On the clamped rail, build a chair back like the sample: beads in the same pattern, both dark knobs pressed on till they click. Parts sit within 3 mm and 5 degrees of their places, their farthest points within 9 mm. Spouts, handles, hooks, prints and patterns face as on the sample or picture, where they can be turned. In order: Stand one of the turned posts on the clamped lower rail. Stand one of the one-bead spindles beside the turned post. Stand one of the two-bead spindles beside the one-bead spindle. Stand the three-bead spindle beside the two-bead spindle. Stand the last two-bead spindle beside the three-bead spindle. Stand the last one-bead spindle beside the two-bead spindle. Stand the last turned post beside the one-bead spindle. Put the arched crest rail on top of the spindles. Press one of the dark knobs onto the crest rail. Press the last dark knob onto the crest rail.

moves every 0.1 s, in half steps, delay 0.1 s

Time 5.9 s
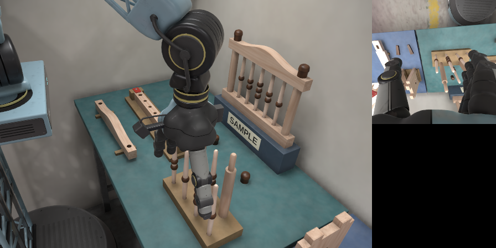C535 R506609360500600500463501593152t500408676i530590678m500590678r470590678e414478390

hold
Ri500503499r500503499
Ri500513494r500513494
Ri500520490r500520490
Ri500527483r500527483
Ri500521485r500521485
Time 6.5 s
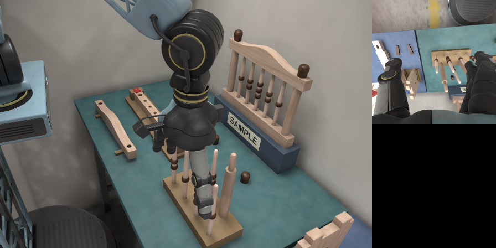C535 R506609360500600500463501593152t500408676i530606671m500590678r470606671e414478390

Ri500513489r500513489
Ri500507494r500507494
hold
hold
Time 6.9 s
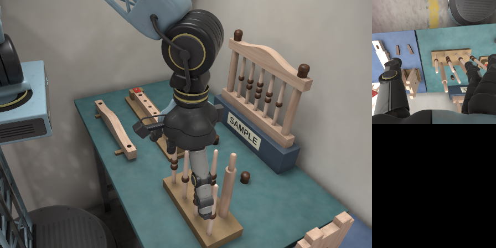C535 R506609360500600499463501593152t500407676i530624657m500590678r470624657e414478390

B496500505
B485500519
R499498502 B470499536
B459498550
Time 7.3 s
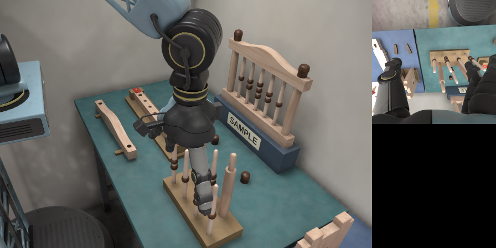C535 R505610364500600500459500591152t500407676i530625657m500590678r470625657e412478390

B454498556
B455498555
R500502500 B460498548
B471499535
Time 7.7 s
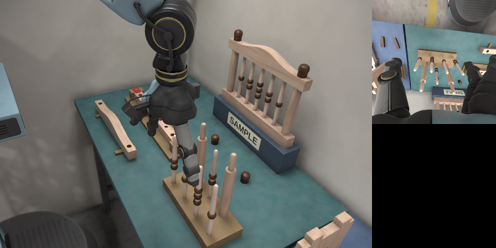C535 R495609381500600500444501583152t500407676i530625657m500590678r470625657e399478390

R502500501 B486500516
R504500498
hold
R498500499
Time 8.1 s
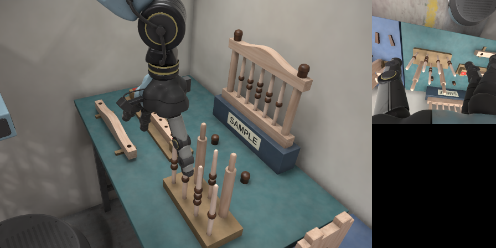C535 R494609383500600499441501581152t500407676i530625657m500590678r470625657e396478390

hold
hold
hold
hold
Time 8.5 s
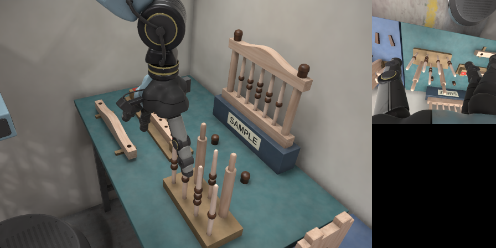C535 R493609383500600500441501581152t500407676i530625657m500590678r470625657e396478389

R500480500t500503500m500498500
R502460504t500506500m500494500
R511444516t500509500m500491500
R522444533500498500500t500510500m500490500
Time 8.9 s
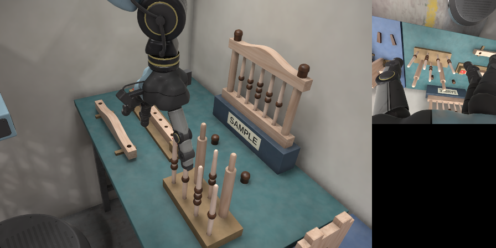C535 R494602385500600500441501581146t500414676i530625657m500584679r470625657e394476392

R536464552501484503500t500510499m500490499
R544492564504470505500t500508499m500490499
R555514576506464506500t500507500m500490500
R558522583504462505500t500506500m500490500
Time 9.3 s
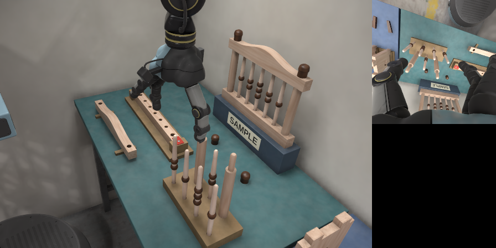C535 R503599398497600502428497569123t500424676i530625657m500570678r470625657e401479392

R553522580504462505500t500507500m500489500
R547522571505464503500t500507500m500489500
R542526560503472502500t500508499m500489500
R538530556503484502500t500508499m500489500
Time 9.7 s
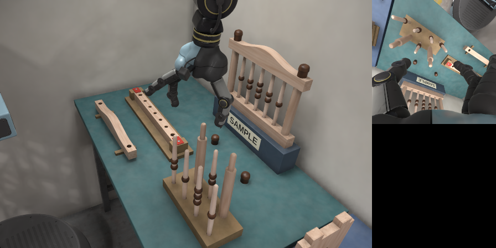C535 R514604413493600503412493548101t500432676i530625657m500557678r470625657e416488391

R528530542502492501500t500509500m500489500
R517528525t500509500m500489500
R507516512t500509500m500488500
Rt500509500m500495500
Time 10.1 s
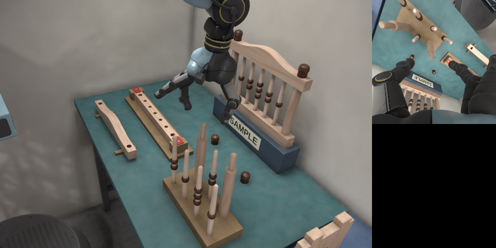C535 R519609420492600503411491544081t500441676i530625657m500545678r470625657e422492392

Rt500509500m500495500
Rt500510500
Rt500511500
Rt500503500i500499501m500494499r500499501
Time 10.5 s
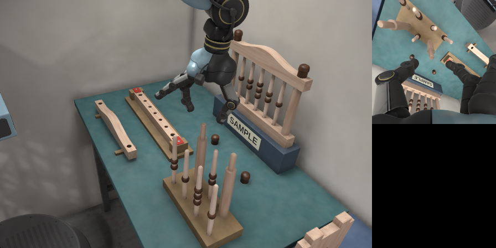C535 R518609420493600503411492545065t500451676i530625657m500539678r470625657e422492392

Rt500514498i500495505m500476494r500495505
Rt500502500i500500501m500501500r500500501
Rt500503500m500503501
Ri500502498m500513503r500502498
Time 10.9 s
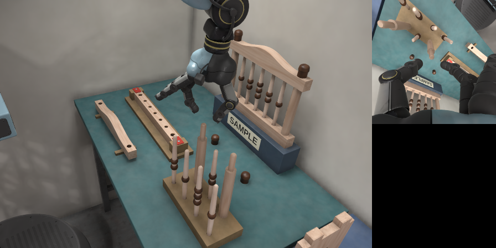C535 R518609420493600503411492545050t500459676i530623658m500532677r470623658e422492392

Rm500506501
hold
R500502500t500501500m500498500
R501514498t500505500m500495500
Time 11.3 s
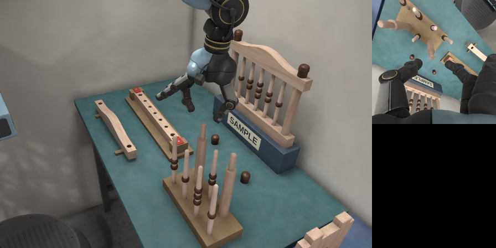C535 R519609420493600503411492545055t500459676i530622659m500538678r470622659e422492392

R501530498499500497500
R501544498t500505500m500495500
R501548498t500505500m500495500
R500546500t500505500m500495500
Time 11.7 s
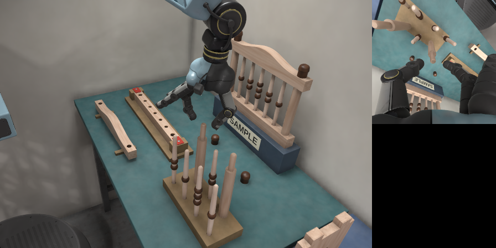C535 R519618419494600503411493545043t500465676i530622659m500531678r470622659e425494391

R500540500t500505500m500495500e516516489
R499534502t500504500m500495500
R500528500t500504500m500495500
R500518500t500504500m500495500
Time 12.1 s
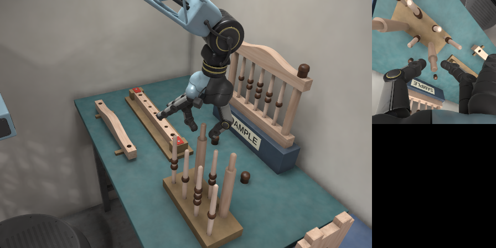C535 R519625419494600503411493545033t500469676i530622659m500526678r470622659e428497390

Rt500504500m500495500
Rt500504500m500495500
Rt500504500m500495500
Rt500504500m500495500
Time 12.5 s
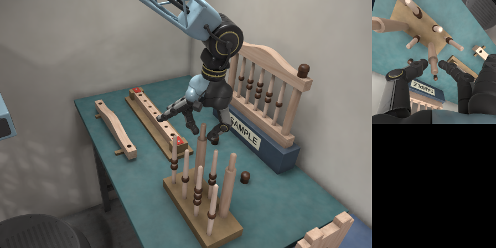C535 R519626419494600503411493545021t500474676i530622659m500519678r470622659e428498390

Rt500504500m500495500
Rt500504500m500495500
Rt500504500m500495500
Rt500499500m500499500
Rt500512495i500500499m500480490r500500499
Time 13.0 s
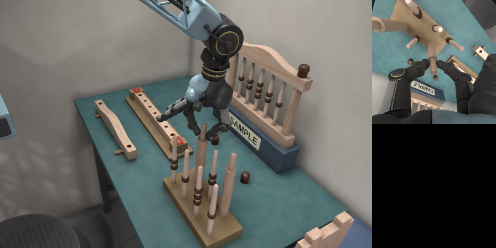C535 R519626419494600503411493545013t500478676i530622659m500515679r470622659e428498390

Rt500525488i500497502m500462477r500497502
Rt500535481i500494505m500451465r500494505
R499496502i500494505m500453466r500494505
R499478502i500495503m500452466r500495503
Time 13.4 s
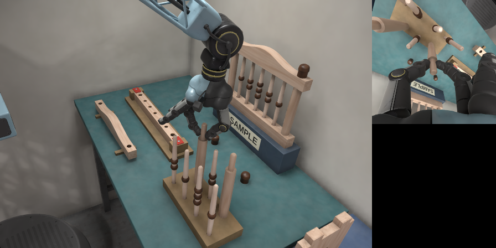C535 R519626419494600503411493545008t500480674i530614666m500512677r470614666e428498390

R499458502i500496503r500496503
R492436516i500496502r500496502
R483426534i500494503r500494503
R470434561
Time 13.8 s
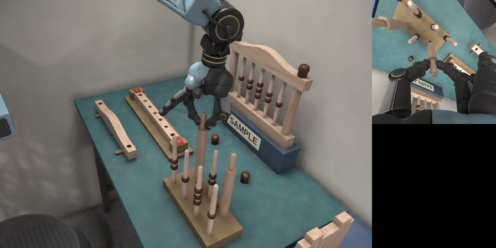C535 R518616422494600503411493545008t500481674i530608670m500512677r470608670e425494391

R457452584499498502500i500493504r500493504
R452468595499484502500i500492504r500492504
R454476594500468500500
R452484595502464501500
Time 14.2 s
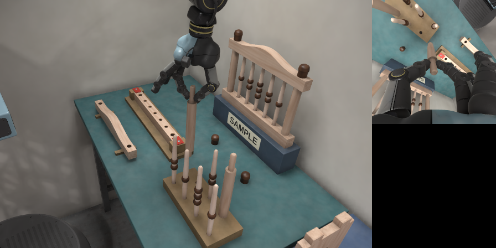C535 R508606442494600502406494534008t500481674i530598675m500512677r470598675e417486401

R450488599502468501500i500496502r500496502
R450490603500472500500
R448490602500474500500
R451492602501476503500
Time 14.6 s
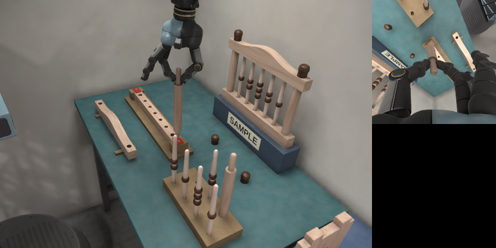C535 R497604464494600500401494512008t500481674i530595676m500512677r470595676e415483408

R451494602501476503500
R448496602502476501500e507502530
R448494602502478501500e507504530
R449494601502478501500e509504534
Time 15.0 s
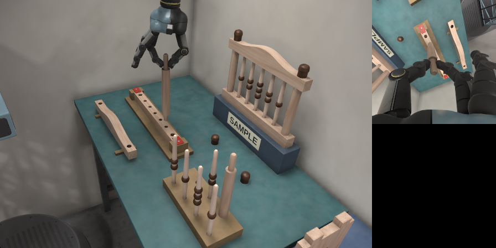C535 R487603483493600499400493496008t500481674i530595677m500512677r470595677e415483414

R451494602500476500500e511504538
R451494602500474500500
R450494603502472501500
R450496599502468501500
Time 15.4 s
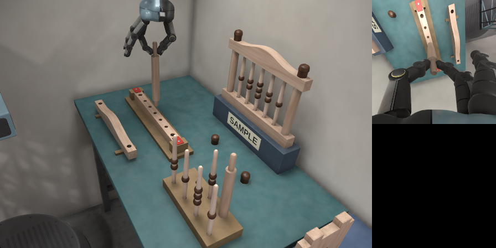C535 R476602508493600498403492475008t500481674i530595677m500512677r470595677e419485425

R451498594502466501500
R453500591502470501500
R458502587501476498500
R458504587501486498500
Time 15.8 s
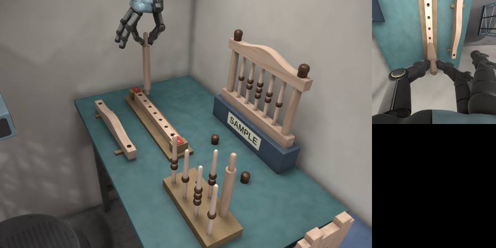C535 R467602526493600496410492456008t500481674i530595677m500512677r470594677e422488433

R458506583
R469514563502500501500
R479516539502500501500
R492510516
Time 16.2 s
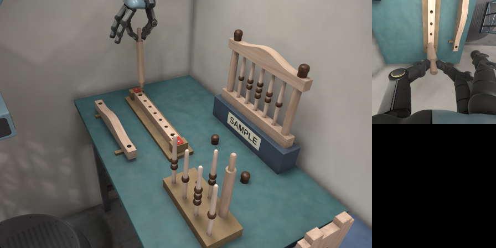C535 R459604542493600496412492453008t500481674i530595677m500512677r470594677e425491444

hold
hold
hold
hold
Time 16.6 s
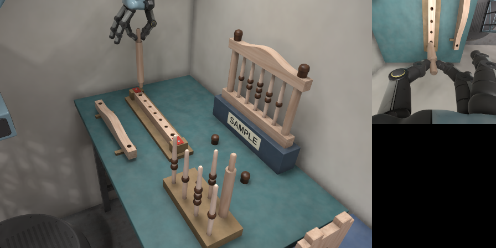C535 R459605543493600497412492452008t500481674i530595677m500512677r470594677e426492445

R498500499
hold
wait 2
R498514499
R497528498
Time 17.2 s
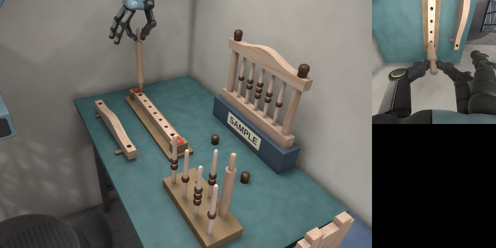C535 R458605543493600497412493452008t500481674i530595677m500512677r470594677e426492445

R497538498
R497538498
R498532499
R498526499
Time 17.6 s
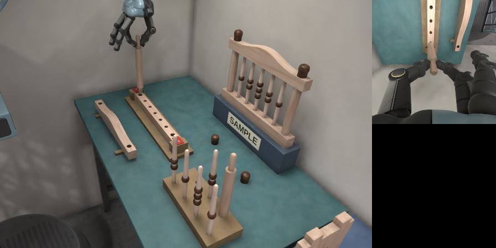C535 R458612542493600496412492453008t500481674i530594677m500512677r470594677e428494446

R498522499499500502500
R500520500
R502526501
R500530500
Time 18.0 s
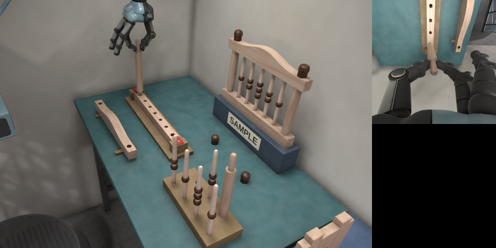C535 R458617542493600496412492452008t500481674i530594677m500512677r470594677e430496448

R498530499
R500530500
R501530498
R501530498
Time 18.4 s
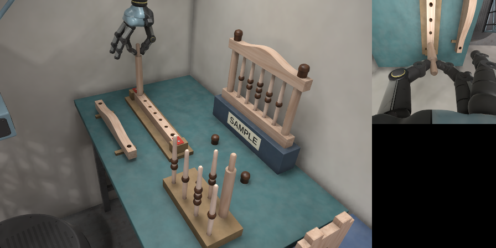C535 R458621543493600496412492452008t500481674i530594677m500512677r470594677e431498449

hold
R500522500
hold
hold
R499510497t500523489m500460476
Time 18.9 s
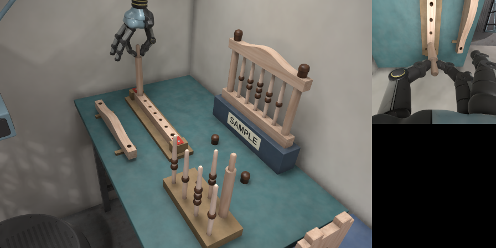C535 R458622543493600496412492452008t500483673i530594677m500513677r470594677e432498449

R499500497t500508497m500485494
R500500500t500499500m500499500
R500500500m500500499
Rm500500499
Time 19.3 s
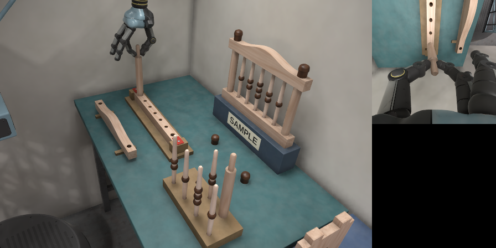C535 R458622542493600496412492452011t500480673i530594677m500515678r470594677e431498449

Rt500500499
Rt500498500m500501500
Rt500491501i500510495m500508500r500510495
R500484500t500486502i500517491m500514500r500517491
R501466498t500488502i500523486m500511500r500523486
R505448484t500494502m500506501
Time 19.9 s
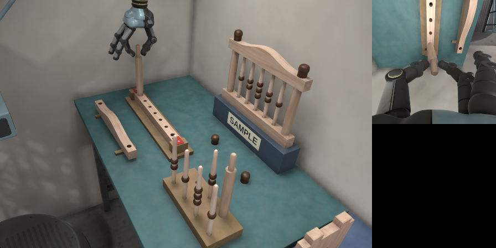C535 R458619542492600496412492453031t500471674i530607670m500526677r470607670e430496448

R513442465t500499501i500510492r500510492
R522456436500504500500t500501501i500506494r500506494
R533478412500510500500t500502500i500505496r500505496
R537494398500518500500i500503497r500503497
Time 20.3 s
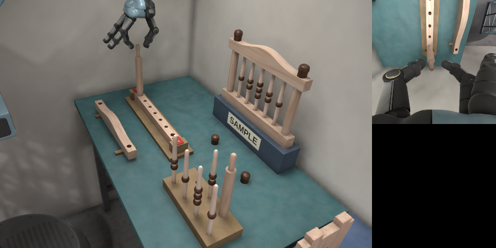C535 R460610535493600496412492454038t500467676i530618662m500529678r470618663e426491441

R539500396500526500500i500503497r500503497e478478435
R539502396500530500500i500505496r500505496
R539504396499528502500i500503497r500503497
R539504396497526501500i500503497r500503497
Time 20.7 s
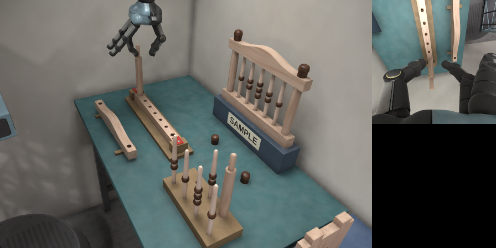C535 R469609510493600498404492472037t500469676i530619662m500529678r470619662e419485424

R537506395498524499500i500505496r500505496
R537508395498522499500i500509492r500509492
R539508396500520500500
R540508397500520500500i500505496r500505496
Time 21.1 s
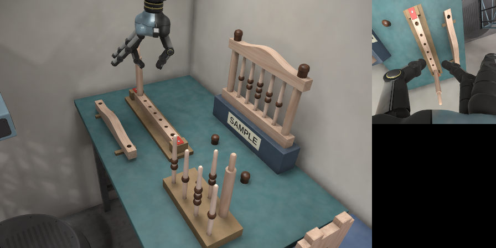C535 R476611490493600499401493488037t500469676i530621661m500529678r470621661e415483417

R539508396498520499500
R537508395498520499500i500501499r500501499
R539508396500522500500
R539508396499522502500
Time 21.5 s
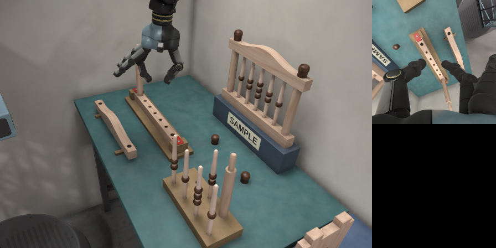C535 R485612467493600500400493503037t500469676i530625657m500529678r470625657e412482408

R537508398497520501500
R537510398498522499500
R537508398498526499500
R537508398498532499500
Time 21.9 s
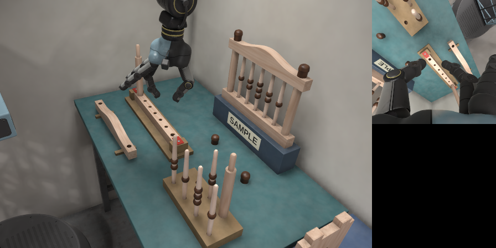C535 R493614445492600502402492519037t500469676i530625657m500529678r470625657e411483400

R537510402498534499500
R535512406498530499500
R534514407498522499500
R532516411498512499500
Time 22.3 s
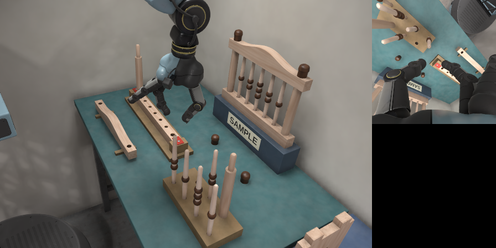C535 R501617421493600503410493543037t500469676i530625657m500529678r470625657e413486392

R530518417e514524457
R524522434e515522462
R517522456e514516478
R509514482
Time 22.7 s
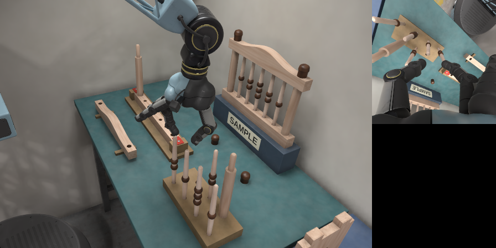C535 R507620406493600503412493546037t500469676i530625657m500529678r470625657e416490385

hold
hold
hold
R499500502
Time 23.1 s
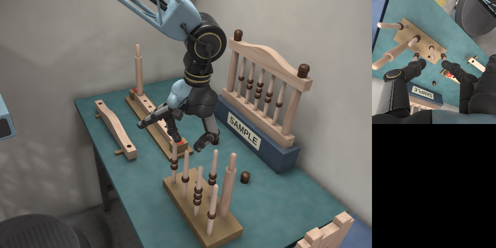C535 R508622403494600503412493546037t500469676i530625657m500529678r470625657e417491384

hold
hold
R500512500m500499500
R500526500t500504500m500495500
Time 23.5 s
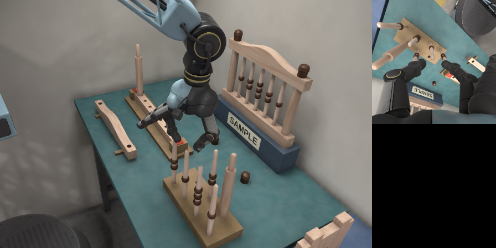C535 R508623403494600502412493546037t500469676i530625657m500529678r470625657e417491384

R500538500502500501500t500505500m500495500
R500540500m500495500
R500536500t500504500m500495500
R499528502t500504500m500495500
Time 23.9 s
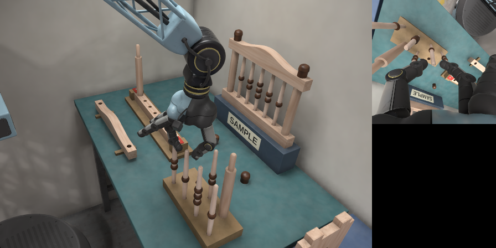C535 R508630403493600503412492546027t500473676i530625657m500524678r470625657e420494383

R500516500t500504500m500495500
Rt500504500m500495500
R498498499t500504500m500495500
Rt500504500m500494500
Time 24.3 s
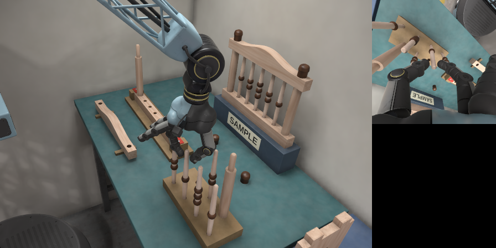C535 R508633403493600503412493546016t500478676i530625657m500517678r470625657e422495383

Rt500504500m500494500
Rt500504500m500494500
Rt500499500m500499499
Rt500512495i500497502m500480490r500497502
Rt500525487i500494505m500462476r500494505
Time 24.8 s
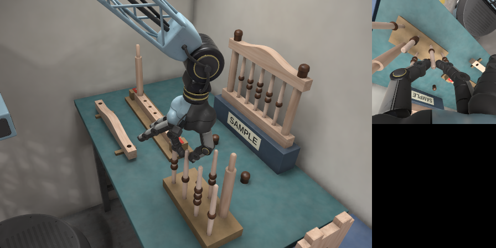C535 R508633403493600503412493546009t500480676i530625657m500512678r470625657e422495383

Rt500535480i500493506m500451464r500493506
R500498500i500492506m500452465r500492506
R500482500t500533482i500492506r500492506
R501462503t500532482i500492506r500492506
